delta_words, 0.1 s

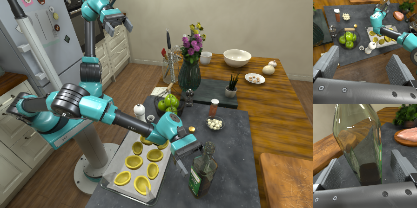R 112 542 287, 45 14 -88, -89 0 -46, 94. L -177 249 813, 57 53 -62, -70 -9 -71, 94. Camera 674, -3 66 75, 100 5 0

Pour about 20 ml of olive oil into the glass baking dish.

R right 11 down 2 near 22 tipaway 0
